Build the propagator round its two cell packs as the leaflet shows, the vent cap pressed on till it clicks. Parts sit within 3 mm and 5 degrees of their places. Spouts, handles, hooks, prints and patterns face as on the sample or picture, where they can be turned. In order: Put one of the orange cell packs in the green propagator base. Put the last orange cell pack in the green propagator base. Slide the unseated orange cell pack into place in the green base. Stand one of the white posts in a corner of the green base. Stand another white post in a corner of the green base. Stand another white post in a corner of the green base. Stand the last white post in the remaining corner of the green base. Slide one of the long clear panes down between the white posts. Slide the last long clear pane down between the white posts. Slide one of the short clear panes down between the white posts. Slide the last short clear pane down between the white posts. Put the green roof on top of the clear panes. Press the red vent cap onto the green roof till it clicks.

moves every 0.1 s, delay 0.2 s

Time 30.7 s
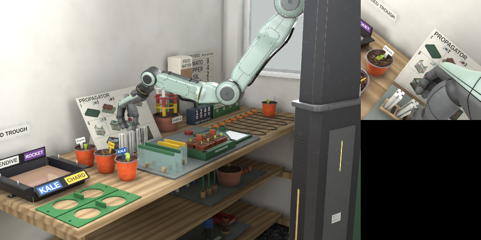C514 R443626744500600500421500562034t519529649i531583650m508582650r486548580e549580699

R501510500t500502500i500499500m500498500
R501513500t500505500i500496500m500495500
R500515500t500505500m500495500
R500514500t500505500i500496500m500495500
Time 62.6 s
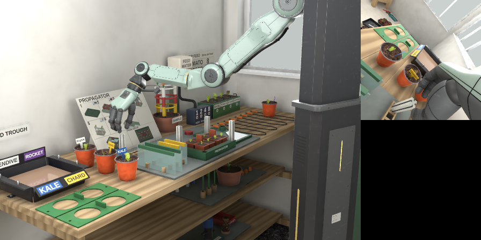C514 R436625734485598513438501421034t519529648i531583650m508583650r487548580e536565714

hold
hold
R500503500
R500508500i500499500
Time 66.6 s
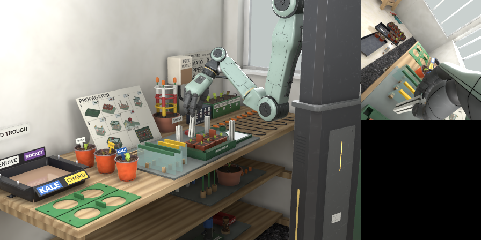C514 R516609731479596518435500424014t519538648i531571650m508571650r486551567e591596692

R513530500498501496500
R505520500
R501509500500500498500
R500503500
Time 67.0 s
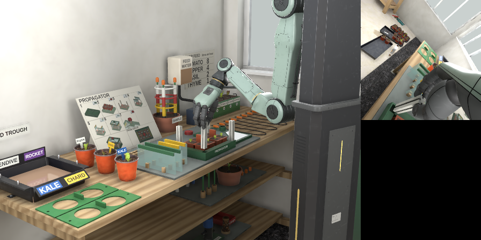C514 R525622731485598515435501424014t519538648i531571650m508571650r486551567e597597686

hold
hold
R500500500499502500500
R500501501497503500500
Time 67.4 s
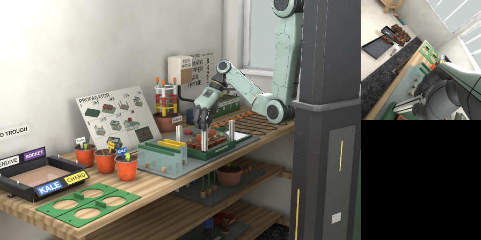C514 R526624731487598515435503424014t519538648i531571650m508571650r486551567e598597685

R500503501
R500505501
R500506500
R500506500
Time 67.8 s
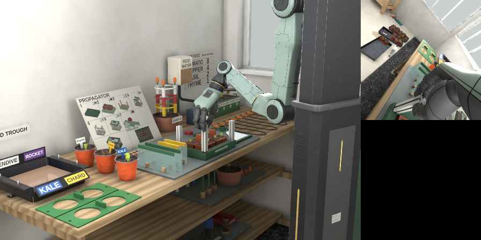C514 R526625731487598512433501426014t519538648i531571650m508571650r486551567e598597685

R500506500
R501506500
R501505500
R500504500
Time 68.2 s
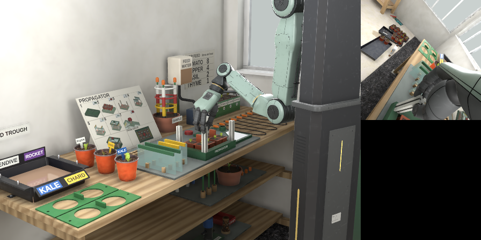C514 R525627731487598513433501426014t519538648i531570650m508572649r486551567e598597685

hold
hold
R500507500500501500500
R500511500
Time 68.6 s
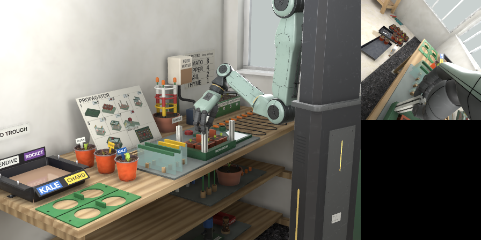C514 R525627731487598513433501426014t519538648i531570650m508571649r486551567e598597685

R501513500
R501513500
R500512500
R500510500
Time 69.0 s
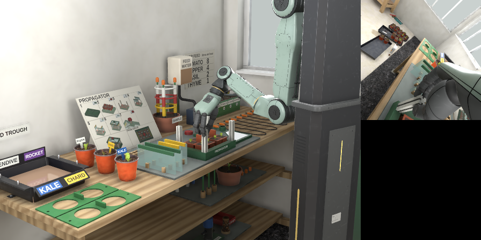C514 R526630731487598513432500427014t519538648i531570650m508571649r486551567e599597684

R500508500
R500507500500500500500
hold
hold
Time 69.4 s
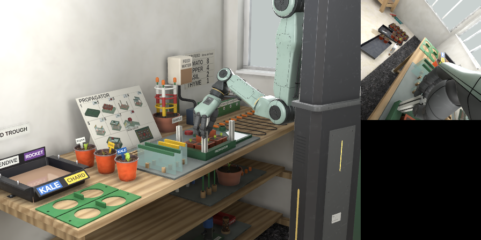C514 R525632731486598513432500427014t518538648i530570650m508571649r486551567e599597683

R500504500t501509498i499495499m500496499
R500501500t499500500i500499500m500499500
R500501500t500499500i500501500m500501500
R500500500
R500495500t500500499i500501500m500501500
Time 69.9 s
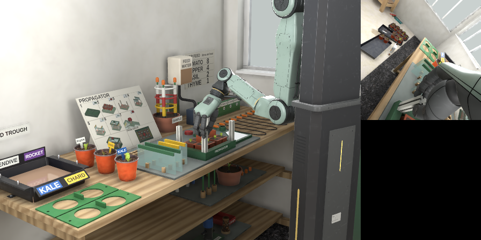C514 R526632731486598513432500427015t518537648i530570650m508572649r486551567e599597683

R499486499t500499500i500501500m500501500
R495476496499499499500t500496500i500506500m500505500r500500501
R489469492498499498500t501492500i500511500m500509500r500498506
R480474485498499497500t501493500r500499506
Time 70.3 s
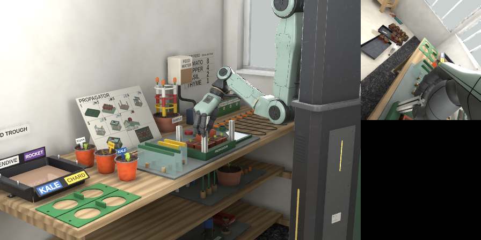C514 R525629731487598513432500427019t518534648i531572650m508573649r486551567e599597684

R472483479497498497500t501503500i500500499m500499500r500499506
R466494473497498497500t501507501i500496500r500499506
R462502470497498497500m500496500r500499506
R461509469496498497500
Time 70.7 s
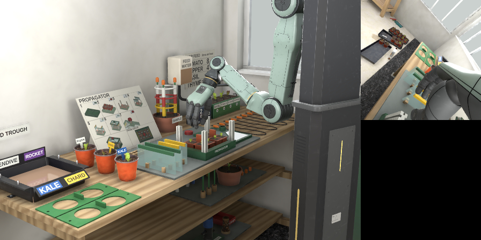C514 R517618725490599510434501425034t519528648i531581650m508581649r486550573e593596689

R461515469496498497500
R461517470496498498500
R462518470497498498500
R465519472497498498500
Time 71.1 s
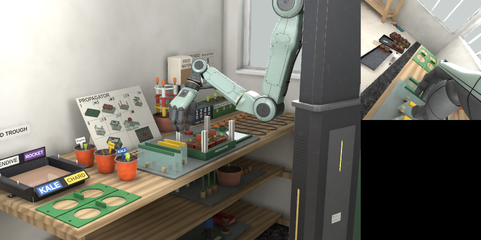C514 R501621711496600505436502423023t520535649i531577650m508577649r487549579e585595691

R468519475497498499500
R478516482
R488512490
R496507496
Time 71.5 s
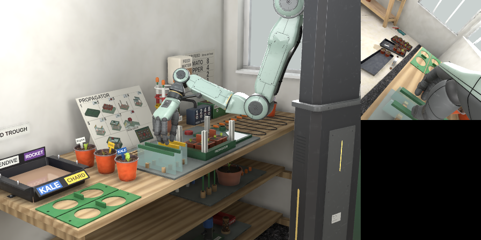C514 R486629698501600501439501421023t520535649i531577650m508577649r487549579e576593691

R499502499
R500500500500500500500
hold
hold
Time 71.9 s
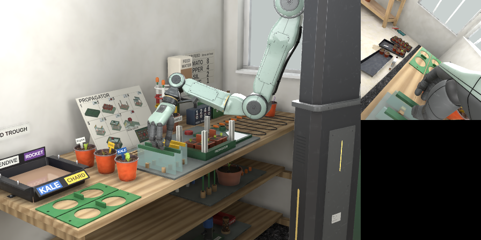C514 R482633696500600501439500421023t520535649i531577650m508577649r487549579e575593691

R500504501
R500508501t500503500i500497500m500499501
R500510500t500506500i500494500m500496501
R500511500t500506500m500495500
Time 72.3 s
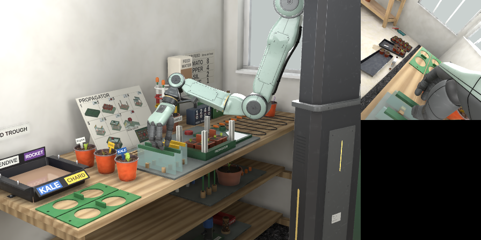C514 R482633696500600501439501421023t520535649i531577650m508577649r487549579e575593691

R500510500t500506500i500494500m500494500
R501508500t500506500i500494500m500494500
R501504500t500506500i500494500m500494500
Rt500501499i500499499m500494499
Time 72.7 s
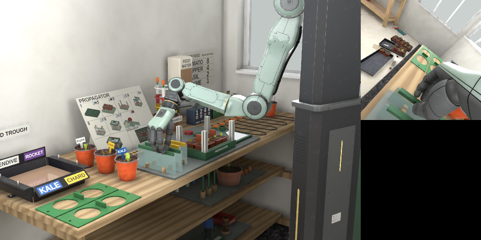C514 R482638696500600501439501421011t520541649i531571650m508572650r487549579e575593690

Rt500507498i499496499m500498499
Rt501514495i499494497m499496497r500500497
Rt502521493i498491497m499494496
Ri498490496m499492496r500500496
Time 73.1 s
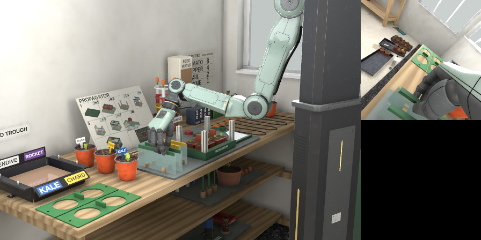C514 R482639696500600501439501421007t519542649i531568650m508568651r487549579e576593690

Rr500500497
Rr500500497
R500499500r500500497
R500493500r500501497
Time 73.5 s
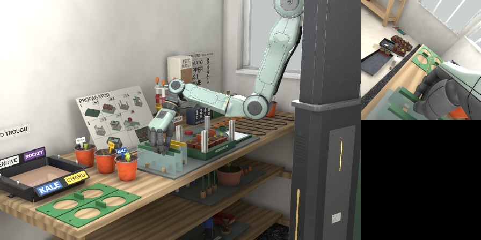C514 R482639696500600501439501421005t519544649i531568650m508568650r487549575e576593690

R500485500
R500472500r500501497
R500462500500501500500
R500453501500504500500r500501497
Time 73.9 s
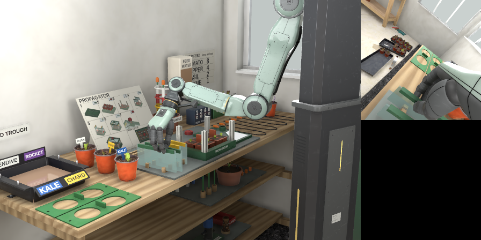C514 R482636696500600501439501421005t519544649i531568650m508568650r487550572e575593690

R501450503500507500500
R503451508500511500500
R504455512500516500500
R506461516500518500500
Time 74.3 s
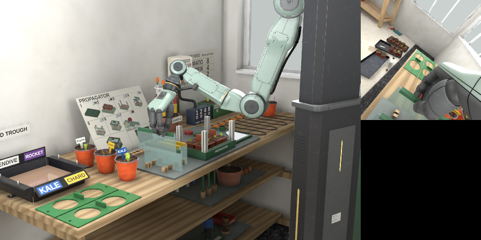C514 R483616696500600501434500425005t519544649i531568650m508568650r486551568e572592692

R508468519500518500500
R508474523500518500500
R509480526501518500500
R510485528501518500500
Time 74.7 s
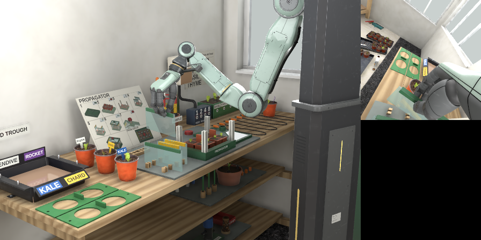C514 R485599703499600501417500444005t519544649i531568650m508568650r486551568e571591694

R511489529501518500500
R512493529501518500500
R511497530501518500500
R511500531501518500500
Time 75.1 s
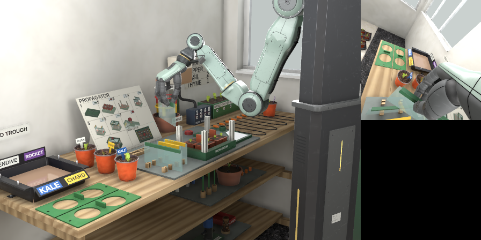C514 R489592715499600501405500469005t519544649i531568650m508568650r486551568e573591696

R512501531501518500500
R512503530501518500500
R511504530501518500500
R511505530501518499500
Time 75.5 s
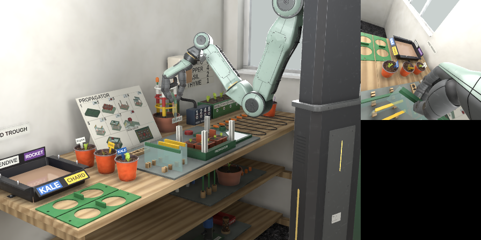C514 R495591729499600502400499497005t519544649i531567650m508568650r486551568e577592697

R511505531502518499500
R511506531502518500500
R511507530501518500500
R512508531501518499500
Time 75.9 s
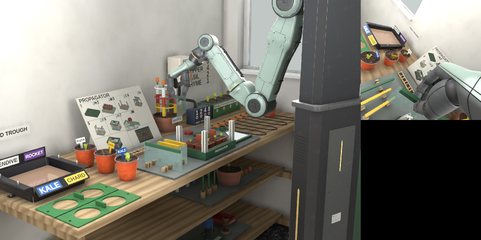C514 R500593743501600503403500524005t519544649i531567650m508568650r486551568e580593698

R512509532501518499500
R512511533501516500500
R511513531502514500500
R508514522502509500500
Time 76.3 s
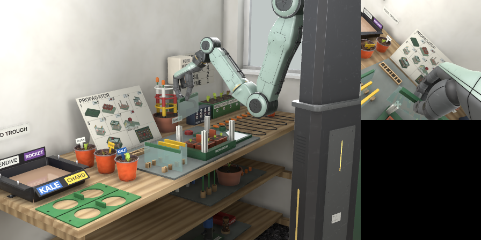C514 R505597757502600503414500550005t519544649i531567650m508568650r486551568e582593698

R505512512501504500500
R502507504
R500502501
R500500500501500499500
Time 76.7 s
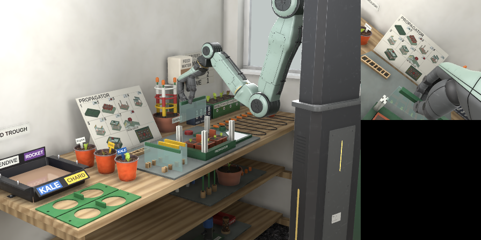C514 R508603767502600503422499562005t519544649i531567650m508568650r486551568e584593699

hold
hold
R499501499500501501500
R499503498500502501500
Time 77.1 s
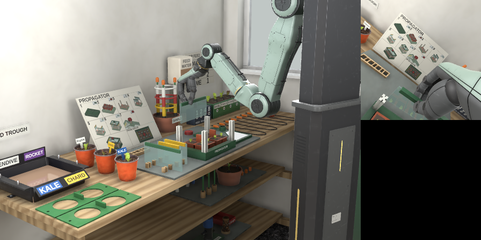C514 R509603767503600504422500562005t519544649i531567650m508568650r486551568e584593698

R500505499
R500507500
R500509500
R500510499
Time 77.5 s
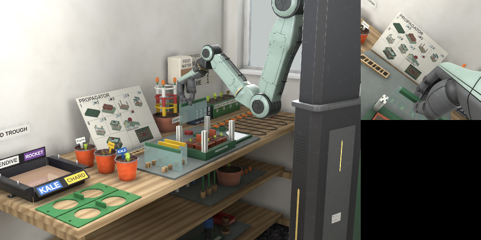C514 R508605767502600504423499564005t519544649i531567650m508568650r486551568e584594697

hold
R500501500
hold
hold
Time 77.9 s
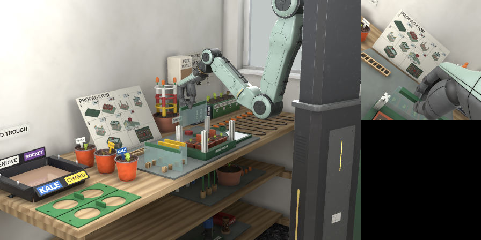C514 R508608767502600504423499564005t519544649i531568650m508568650r486551568e586594696

R501505500500500501500
R501512500t504519494m500491496r500501499
R501521500
R500528500
R500532500
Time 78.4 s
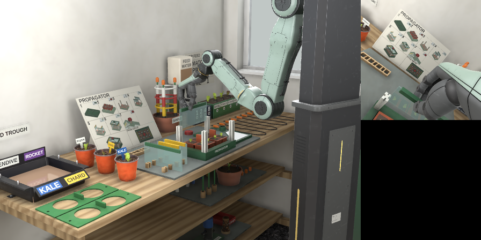C514 R508611767501600504423498564005t519544649i531568650m508568650r486551568e587595695

R500532500
R500525500
R500518500
R501511499
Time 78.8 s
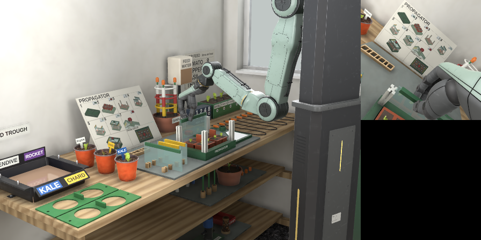C514 R508624767501600503423499564005t520544649i531568650m509568650r486552567e591596691

R500505499
R500501500
hold
hold
